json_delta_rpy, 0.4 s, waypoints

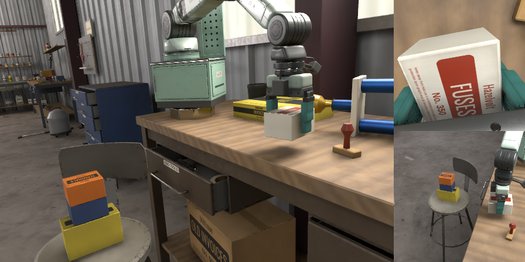R 434 443 946, 0 0 -100, 46 89 0, 82. Camera 1166 509 1122, -89 -38 -24, -37 92 -8

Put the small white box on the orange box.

{"arm": {"position": {"x": 32.0, "y": -145.6, "z": -4.2}, "rotation": {"roll": 0.1, "pitch": 0.0, "yaw": -1.7}, "grip": 0.85}}
